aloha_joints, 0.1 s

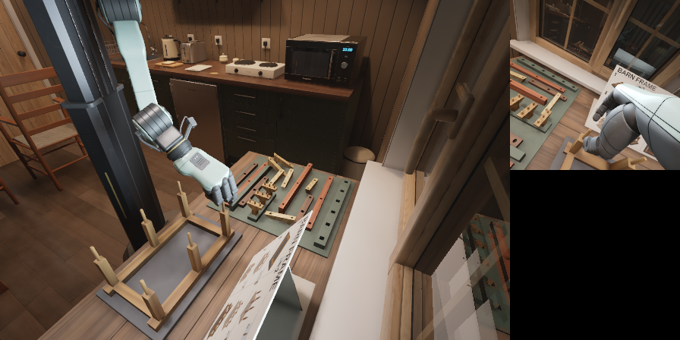R joints 65 20 102 28 -92 -22, 429 -451 147, 11 14 -98, 86 -51 3, 23, tips 19 27 148, 20 86 150, 8 52 89, -14 48 79. Torso joints 707. Base. Camera 533 -960 594, -1 82 -57, 100 1 -2
[1.126, 0.341, 1.778, 0.484, -1.597, -0.389, 0.20, 0.019, 0.027, 0.148, 0.020, 0.086, 0.150, 0.008, 0.052, 0.089, -0.014, 0.048, 0.079, 0.707, 0.000, 0.000, 0.000]

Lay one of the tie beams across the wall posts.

[1.126, 0.336, 1.768, 0.484, -1.585, -0.396, 0.20, 0.019, 0.027, 0.148, 0.020, 0.085, 0.150, 0.008, 0.052, 0.089, -0.013, 0.048, 0.079, 0.716, 0.000, 0.000, 0.000]
